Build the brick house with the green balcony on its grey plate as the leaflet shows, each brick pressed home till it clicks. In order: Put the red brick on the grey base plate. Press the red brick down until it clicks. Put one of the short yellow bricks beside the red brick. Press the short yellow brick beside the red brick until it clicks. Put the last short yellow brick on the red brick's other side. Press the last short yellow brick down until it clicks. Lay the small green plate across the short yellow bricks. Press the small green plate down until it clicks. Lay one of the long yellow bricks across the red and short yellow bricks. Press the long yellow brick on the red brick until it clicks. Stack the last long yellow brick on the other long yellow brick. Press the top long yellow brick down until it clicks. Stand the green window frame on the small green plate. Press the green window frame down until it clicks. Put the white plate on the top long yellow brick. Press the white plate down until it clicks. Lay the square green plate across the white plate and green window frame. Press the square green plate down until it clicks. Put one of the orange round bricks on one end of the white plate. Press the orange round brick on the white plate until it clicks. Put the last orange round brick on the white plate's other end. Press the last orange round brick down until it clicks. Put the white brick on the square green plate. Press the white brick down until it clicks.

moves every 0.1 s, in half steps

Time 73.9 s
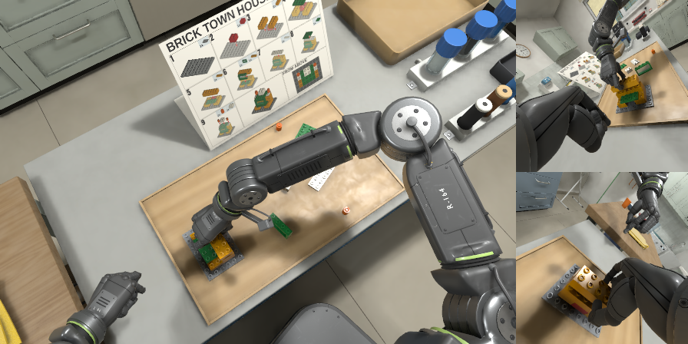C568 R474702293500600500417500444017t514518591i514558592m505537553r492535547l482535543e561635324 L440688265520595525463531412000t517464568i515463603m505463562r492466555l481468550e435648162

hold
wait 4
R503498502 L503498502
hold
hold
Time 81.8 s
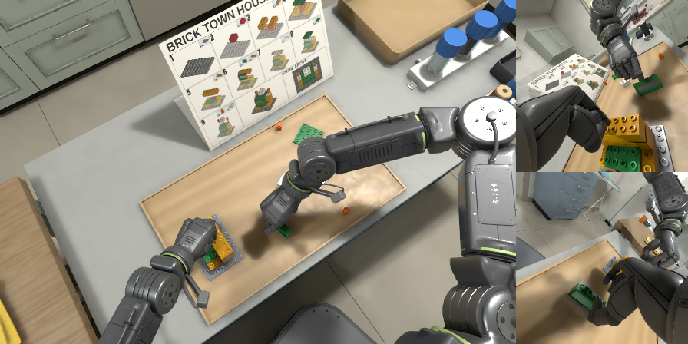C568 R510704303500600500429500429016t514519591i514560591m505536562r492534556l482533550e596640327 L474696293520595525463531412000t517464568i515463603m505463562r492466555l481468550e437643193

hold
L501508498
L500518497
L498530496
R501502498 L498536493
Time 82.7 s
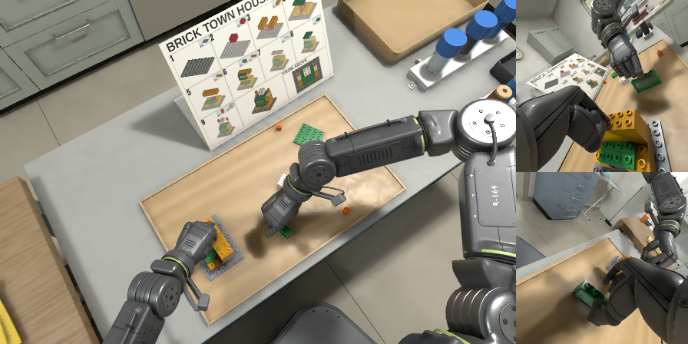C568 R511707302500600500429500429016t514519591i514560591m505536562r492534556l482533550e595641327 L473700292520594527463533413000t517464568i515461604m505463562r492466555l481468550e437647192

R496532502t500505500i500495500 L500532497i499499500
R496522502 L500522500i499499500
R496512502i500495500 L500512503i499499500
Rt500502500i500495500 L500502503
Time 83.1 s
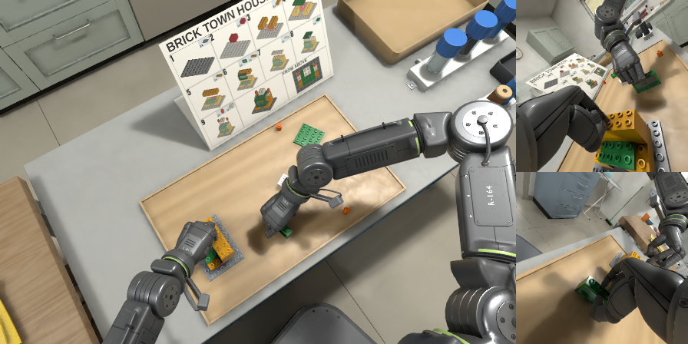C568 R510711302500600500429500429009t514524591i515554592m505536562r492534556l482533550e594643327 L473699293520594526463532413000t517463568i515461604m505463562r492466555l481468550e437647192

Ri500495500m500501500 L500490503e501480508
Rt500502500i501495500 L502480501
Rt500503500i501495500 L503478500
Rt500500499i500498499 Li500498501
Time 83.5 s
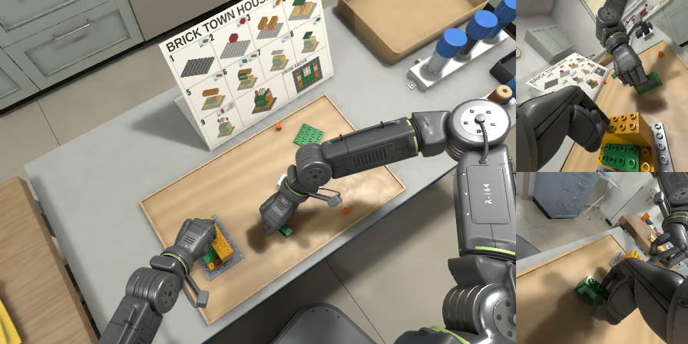C568 R510711303500600500429500429006t514525591i515550593m505537562r492534556l482533550e594643327 L473697293520595525463531412000t517463568i515462604m505463562r492466555l481468550e437644193

Rt501503497i501496497m500500498r500500498l500500499 Li500499500
Rt501507496i501494496m500500497l500500498
Rr500500497l501500498 Li500499500
Rt500508498i501493497m500500497l501500498
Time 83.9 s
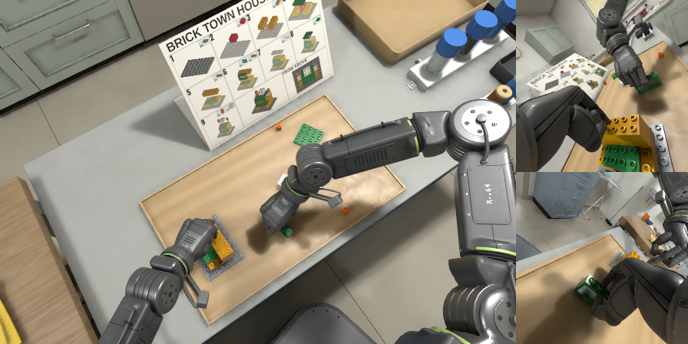C568 R510711303500600500429500429005t515526590i515549591m506537560r492534553l482533548e594643327 L473697293520595525463531412000t517463567i515461604m505463562r492466555l481468550e437643193

Rm500500497r500500498l501501498
Rr500500498l500500498
R501492496t501507497m500500497r500500498l500500498 L494488491
R500480497 L480470480
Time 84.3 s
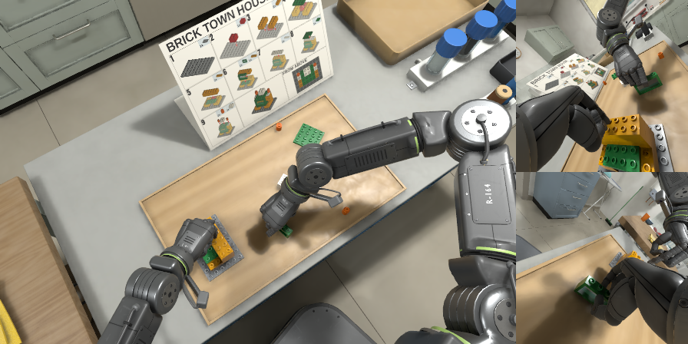C568 R510711302500600500429500429005t514526590i515549591m506537556r492533551l482533546e594642327 L473696293520595525463531412000t517463567i515460604m505463562r492466555l481468550e437643193

R492458494502502501500m500500498r500500498l500500498 L457460461
R477434490502506501500m500500498r500500498 L433460440
R452422481500508500500e463462503 L413470423
R422420471500510500500e430456503 L400478413
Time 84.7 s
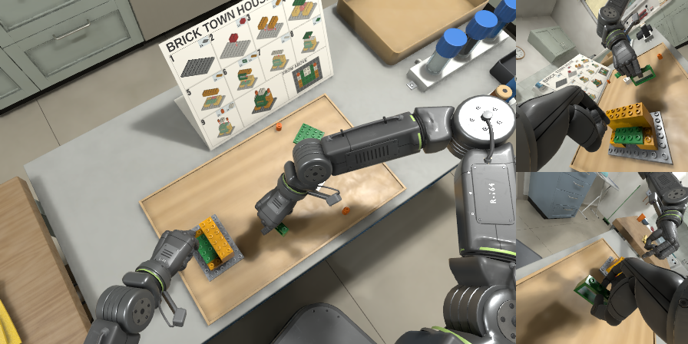C568 R506701301500600500427500432005t514526590i515549591m506537554r492533549l482533544e593639327 L463690284520595525463531412000t517463567i515460604m505463562r492466555l481468550e435644182

R396428462500510500500m500501499r500501499l500501499e400452500 L395484410
R379438458500512500500 L394486408
R373446456500512500500 L403488416e505512424
R372450454500512500500 L419488427e505504439
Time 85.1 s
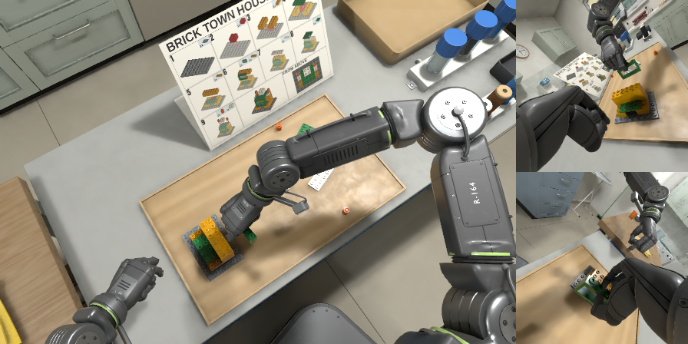C568 R487691295501600500423501436005t514526590i515549591m506538553r492534548l482534543e577632327 L446688270520595525463531412000t517463567i515460604m505463562r492466555l481468550e435648168

R373466456502512501500r500501499l500501499 L442492447
R376492455500512503500 L468494469
R397526464500512503500
R431556476500510503500
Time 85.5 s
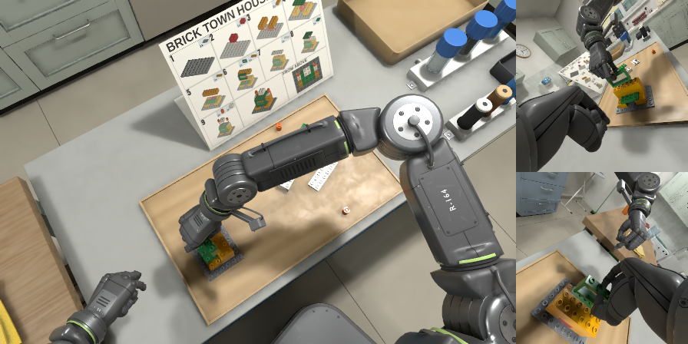C568 R468690289501600500419501441005t514526590i515549591m506538553r492535547l482535542e558630322 L440688265520595525463531412000t517463567i515460604m505463562r492466555l481468550e435648162

R465566487r499501499e455526487 L503498500
R488556493
R498538499
R503522500
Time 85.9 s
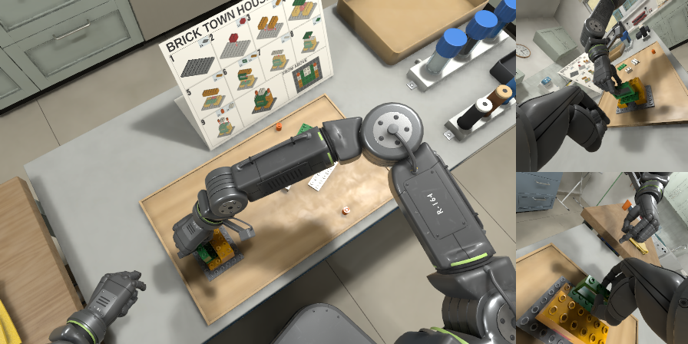C568 R465699288500600501418500443005t514526590i515549591m506538553r491536547l482535542e552633320 L440688265520595525463531412000t517463567i515460604m505463562r492466555l481468550e435648162

hold
R503506500
hold
hold
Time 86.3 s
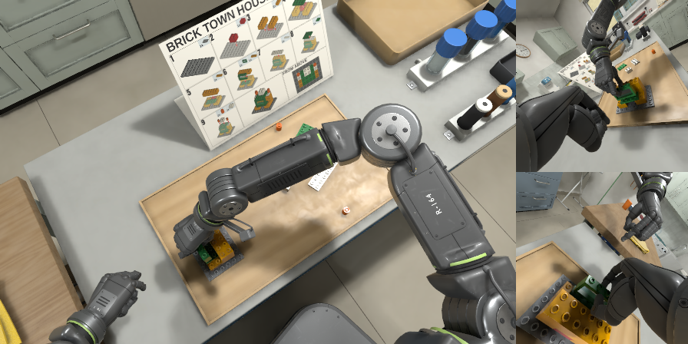C568 R465700288500600501418500443005t514526590i515549591m506538553r491536547l482535542e552634320 L440688265520595525463531412000t517463567i515460604m505463562r492466555l481468550e435648162

R503500500
hold
hold
hold
hold
R504498501 L504498501
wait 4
R503502500498504503500 L502500501
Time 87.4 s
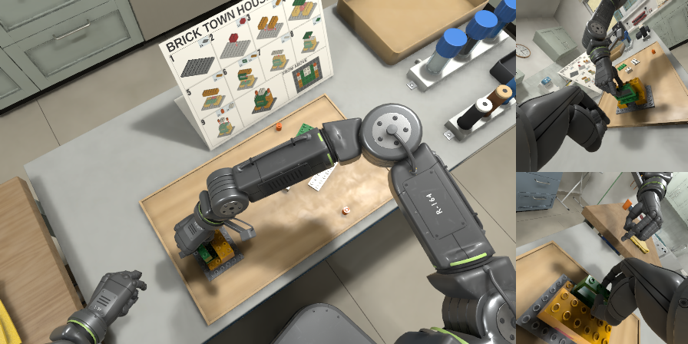C568 R465700288500600501418500443005t514526590i515549591m506538553r491536547l482535542e552634321 L441688265520595525463531412000t517463567i515460604m505463562r492466555l481468550e435648162

R503502500494506505500
R503506500
R503506500 L503498500
R503506500
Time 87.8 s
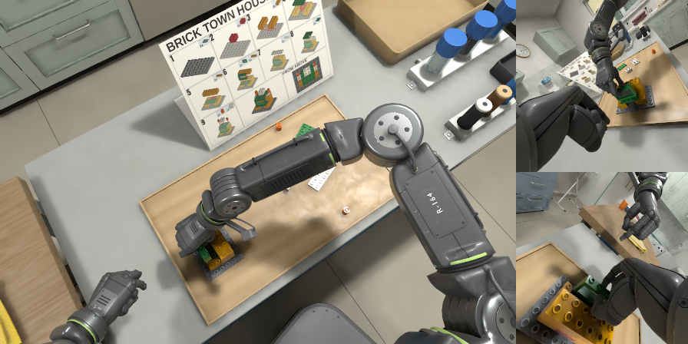C568 R465701288498600498417497445005t514526590i515549591m506538553r491536547l482535542e553635321 L440688265520595525463531412000t517463567i515460604m505463562r492466555l481468550e435648163

R503508500
hold
R503506500
R503504500
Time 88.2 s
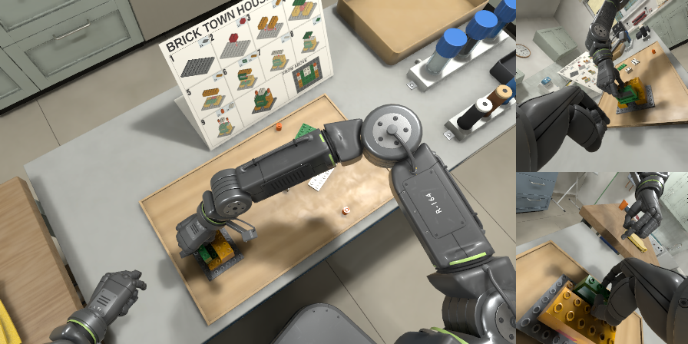C568 R465702288498600498417497445005t514526590i515549591m506538553r491536547l482535542e553636321 L440688265520595525463531412000t517463567i515460604m505463562r492466555l481468550e435648162

R504504498
hold
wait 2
R501504498
hold
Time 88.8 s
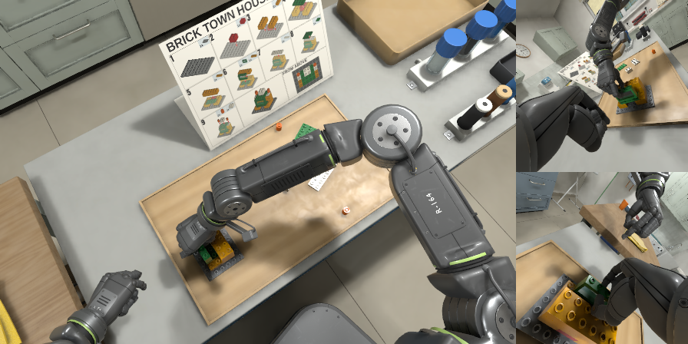C568 R465702288498600498417497445005t514526590i515549591m506538553r491536547l482535542e553636321 L440688265520595525463531412000t517463567i515460604m505463562r492466555l481468550e435648163

Rt502506498i502492496
hold
hold
R504498498
R504496498499502502500
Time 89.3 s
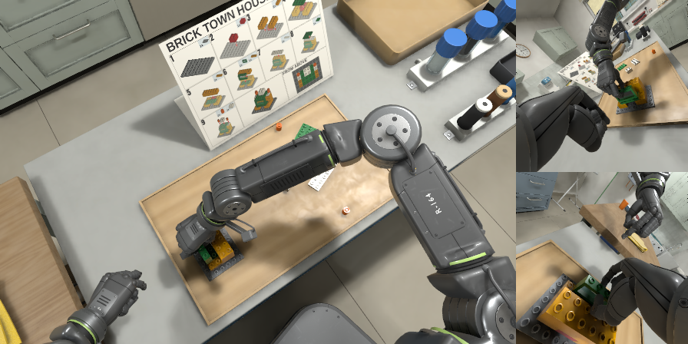C568 R465702288498600498417497445005t515526590i517549591m506538553r491536547l482535542e553636321 L440688265520595525463531412000t517463567i515460604m505463562r492466555l481468550e435648163

hold
R502498497
R501500498
R501502498
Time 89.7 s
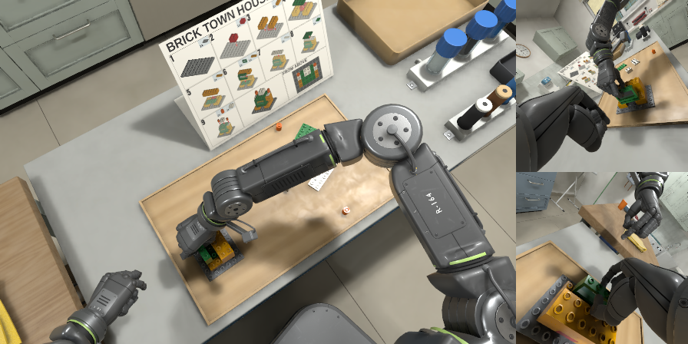C568 R465702287497600498416496446005t515526590i517549591m506538553r491536547l482535542e553636321 L440688265520595525463531412000t517463567i515460604m505463562r492466555l481468550e435648162

R501502498
R504502498
hold
R506502499
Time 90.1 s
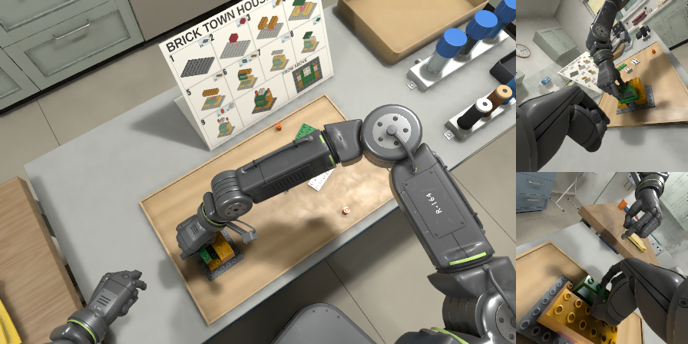C568 R465702287497600498416496446005t515526590i517549591m506538553r491536547l482535542e553636321 L440688265520595525463531412000t517463567i515460604m505463562r492466555l481468550e435648163

R504500501
R503502502
R502502501
R503504500
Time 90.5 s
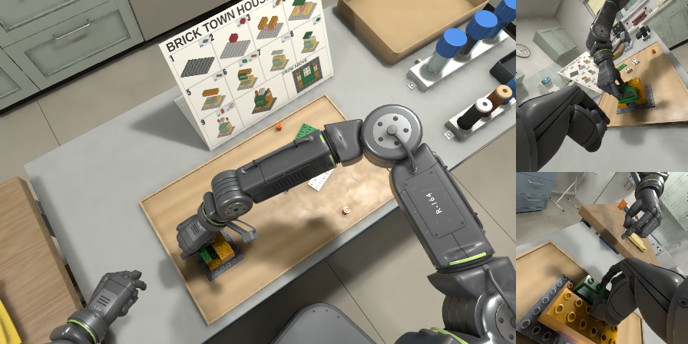C568 R465703288497600498416496446005t516526590i517549591m506538553r491536547l482535542e553636321 L440688265520595525463531412000t517463567i515460604m505463562r492466555l481468550e435648163

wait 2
R503502500t501505498i500494497
R503500500t500502499i500498499
R503498500t500499500i500501500
Rt500498500
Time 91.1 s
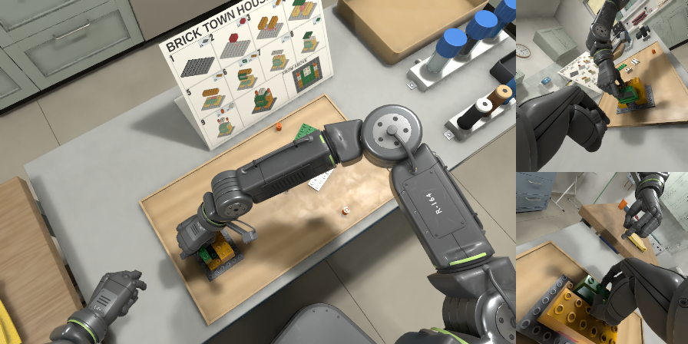C568 R465703287497600498416497446006t515526590i516550592m506538553r491536547l482535542e553636321 L440688265520595525463531412000t517463567i515460604m505463562r492466555l481468550e435648163

R503494500t500497500i500501500
R503488500t500499500 L508498503
R509468504502506501500t500496500i500503500 L526500519
R520454510500512500500t499492500i499510500m500499504r500500501l500499501e525460504 L549500539
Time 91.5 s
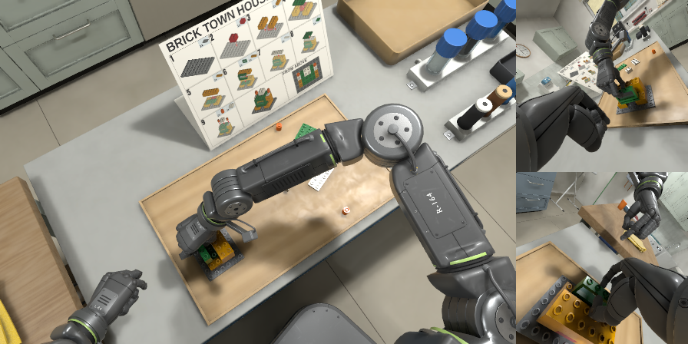C568 R465701288497600498416496446009t515523590i516551592m506538553r491536547l482535542e554635321 L441688266520595525463531412000t517463567i515460604m505463562r492466555l481468550e435648163

R547454530500524500500t498489501i498514500m500499506r500498505l500498504e553444509 L573502562
R577466550500536497500t498492501m500499506r500499504l501497504 L591502578
R600486567500544497500t499496500i498506499m500500505r500499506l501499505 L603506586e497480588
R611500572500548497500m500500504e619480521 L603508586
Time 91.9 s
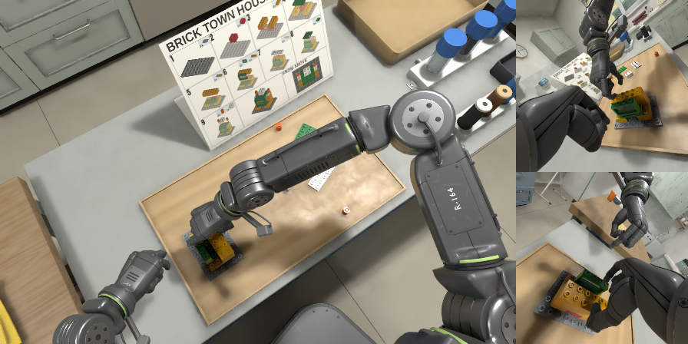C568 R475695294497600499408497461026t514513591i514565592m506537560r491534551l482533547e564626323 L453688277520595525463531412000t517463567i515460604m505463562r492466555l481468550e435646173

R615512573498550499500i499501500r500499504l500500503e626512522 L586518572
R615516573498550499500r500500502e631532518 L565526553
R613518572500550497500e630538510 L537526530
R613516572500550497500e630550500 L518522513
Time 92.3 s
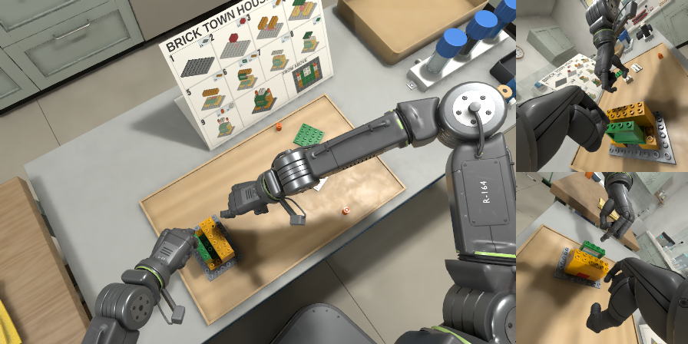C568 R493697306497600498401497487026t514513590i513566592m506537562r491534555l482533549e585628326 L465692287520595525463530412000t517463567i515460604m505463562r492466555l481468550e435644184

R612516574501550496500e629552491 L506514502
R612516574502550497500e626548482
R614518575502550497500e620540472
R614518575501552498500e612540464
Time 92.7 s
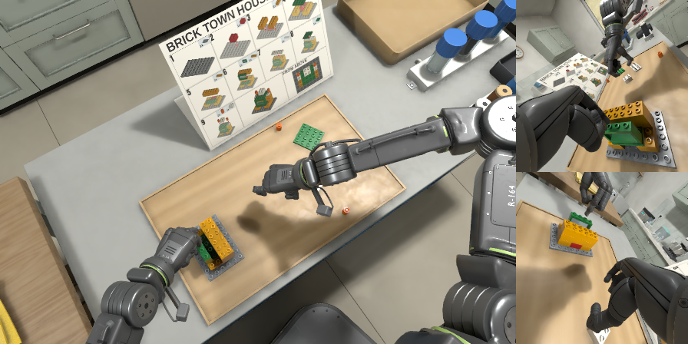C568 R510700318498600499401498514026t514513590i513566592m506537562r491534555l482533549e606636324 L465694288520595525463531412000t517463567i515460604m505463562r492466555l481468550e435645185

R614518575500552497500e608546458
R612518574500552497500
R612520574501550496500
R609526571502548497500
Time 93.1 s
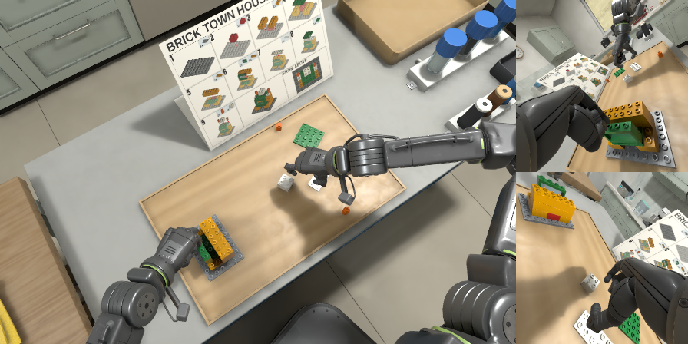C568 R527703330498600499409499541026t514513590i513566592m506537562r491534555l482533549e623643317 L465694288520595525463531412000t517463567i515460604m505463562r492466555l481468550e435645185

R588534556502540497500
R561540538502530497500
R533536519
R514528508
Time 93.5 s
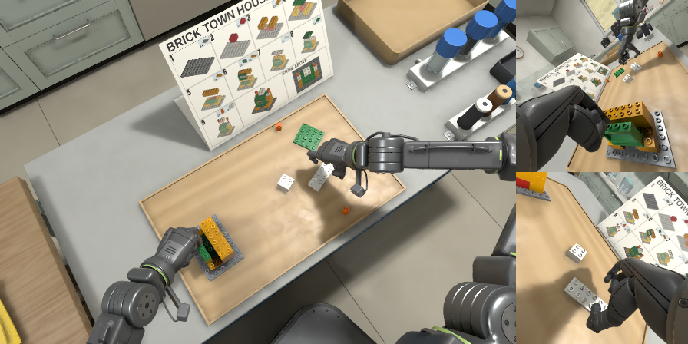C568 R539709338500600500418500557026t514513590i513566592m506537562r491534555l482533549e631646311 L466694288520595525463531412000t517463567i515460604m505463562r492466555l481468550e435645185

R504516501
hold
hold
hold
hold
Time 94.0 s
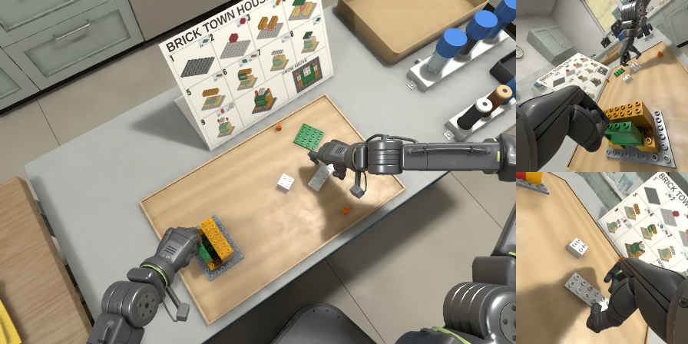C568 R540711338500600500419500558026t514513590i513566592m506537562r491534555l482533549e630647312 L465694288520595525463531412000t517463567i515460604m505463562r492466555l481468550e435645185

hold
R498498496
L499498494
R498498496
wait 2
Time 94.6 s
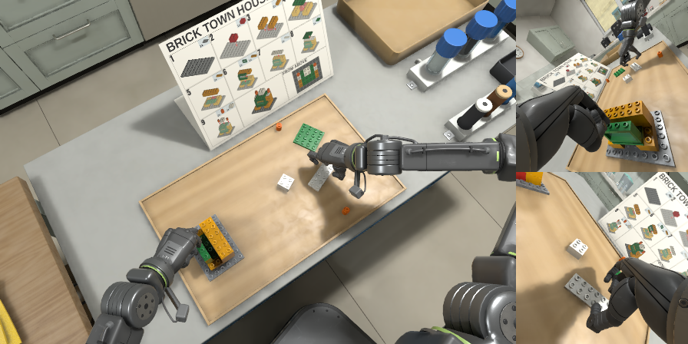C568 R539711338500600500419500558026t514513590i513566592m506537562r491534555l482533549e630646312 L465694287520595525463531412000t517463567i515460604m505463562r492466555l481468550e435645185

hold
L500508497
L500518497
L498526496
R500500497 L499528494
